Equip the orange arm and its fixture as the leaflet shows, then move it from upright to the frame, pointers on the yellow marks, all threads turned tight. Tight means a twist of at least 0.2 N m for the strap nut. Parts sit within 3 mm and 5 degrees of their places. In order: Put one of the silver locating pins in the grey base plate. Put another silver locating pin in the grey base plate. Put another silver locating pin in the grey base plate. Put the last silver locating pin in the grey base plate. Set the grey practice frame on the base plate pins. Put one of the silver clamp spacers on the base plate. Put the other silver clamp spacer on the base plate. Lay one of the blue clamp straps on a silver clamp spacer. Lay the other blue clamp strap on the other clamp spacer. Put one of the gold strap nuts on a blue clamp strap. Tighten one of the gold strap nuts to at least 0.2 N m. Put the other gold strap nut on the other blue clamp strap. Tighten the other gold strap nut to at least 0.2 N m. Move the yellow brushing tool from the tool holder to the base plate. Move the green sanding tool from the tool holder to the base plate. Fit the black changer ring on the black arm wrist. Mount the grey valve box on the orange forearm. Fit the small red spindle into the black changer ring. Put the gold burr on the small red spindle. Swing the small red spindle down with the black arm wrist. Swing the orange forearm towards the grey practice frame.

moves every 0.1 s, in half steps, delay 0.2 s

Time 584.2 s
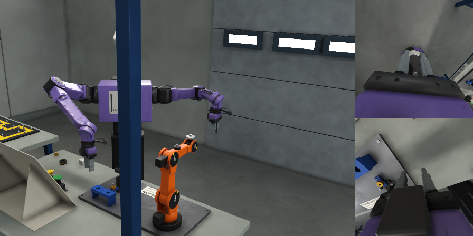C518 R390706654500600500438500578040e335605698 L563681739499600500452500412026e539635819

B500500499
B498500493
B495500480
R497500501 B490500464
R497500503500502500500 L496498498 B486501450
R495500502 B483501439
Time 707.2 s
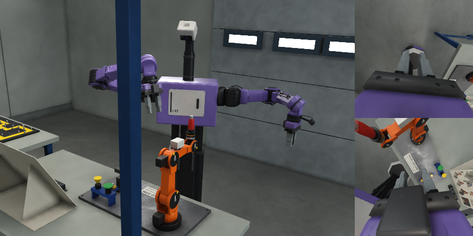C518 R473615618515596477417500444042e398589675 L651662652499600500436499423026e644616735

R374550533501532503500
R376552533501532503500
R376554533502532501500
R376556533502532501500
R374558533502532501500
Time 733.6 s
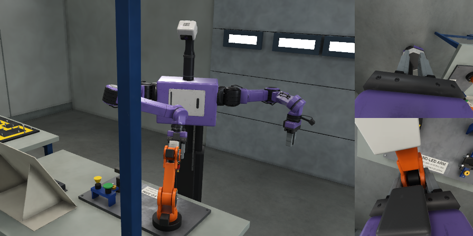C518 R502676628498592461400501508053e421604649 L651662652499600500436499423026e644616735

R446502515508476501500
R448490516513478501500
R454480518517480501500e443498554
R459472520519480501500e449494550
R462466519519482501500e462492545
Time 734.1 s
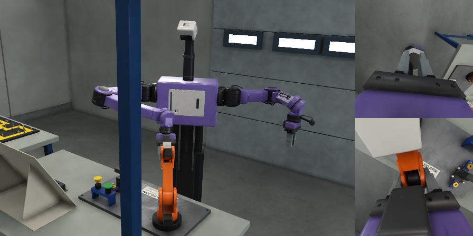C518 R490679629504593462401500488052e406606660 L651662651499600500436500423026e644616735

R463464517518484503500e466486540
R464462513516486502500
R461462510516484504500
R457462504514482503500
R452462500514480503500
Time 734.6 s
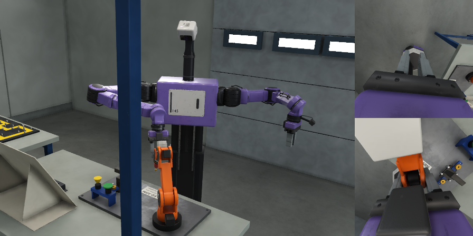C518 R482674631506597478403500475053e399604668 L651662652499600500436500423026e644616735

R448466494511478505500
R448470490509476504500
R445480482502476501500
R443490475496474498500
R444496468493472497500e472524547
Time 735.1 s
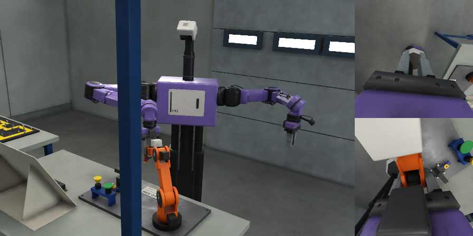C518 R472669630505599489408501461053e395603674 L651662652499600500436500423026e644616735

R445500465493472497500
R450500464494474498500
R455502467496476498500
R466502473498480499500
R474502479498486499500
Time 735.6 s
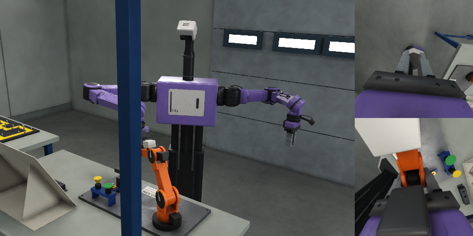C518 R459669622510599488420501441053e389607683 L651662652499600500436499423026e644616735

R486502488
hold
R498502499500500500500
hold
hold
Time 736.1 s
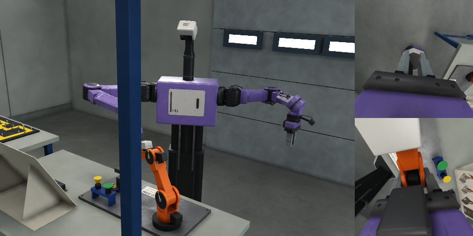C518 R455669619511599488425501434052e389608684 L651662652499600500436499423026e644616735

hold
hold
R499502497500500500525
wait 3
R502478501
R502440501
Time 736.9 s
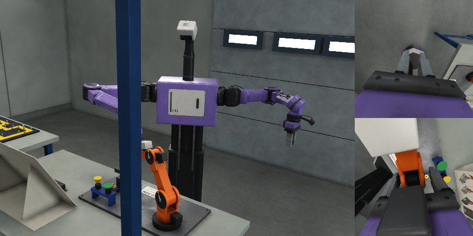C518 R455669619511599488425501434077e389608684 L651662652499600500436500423026e644616735

R500402504
R499382513
R502382533e496472520
R502392559
R501424572
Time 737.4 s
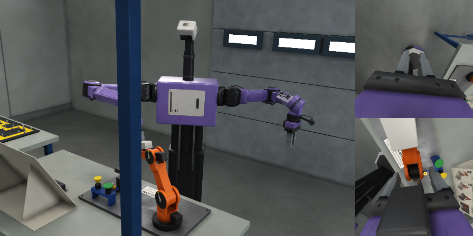C518 R455652620511599488425500434077e389602686 L651662652499600500436500423026e644616735

R500462569
R501492550
R501502529
hold
hold
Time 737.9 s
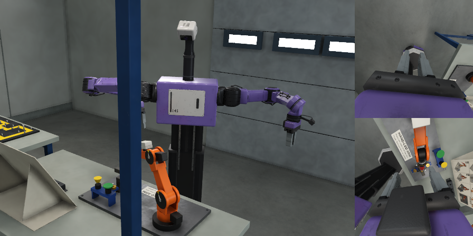C518 R455640633511599487425500434077e386601694 L651662652499600500436499423026e644616735

hold
R500500500
hold
hold
hold
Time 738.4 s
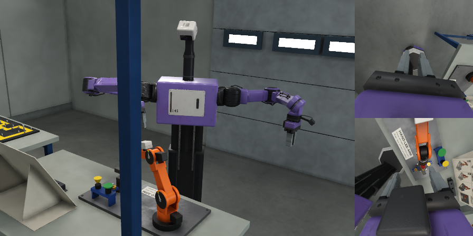C518 R455640634511599488425501434077e386601694 L651662652499600500436500423026e644616735

hold
hold
hold
hold
hold
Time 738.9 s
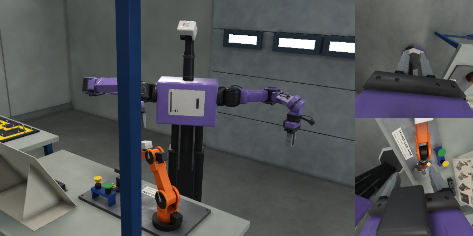C518 R455640634511599488425501434077e386601694 L651662652499600500436500423026e644616735

done
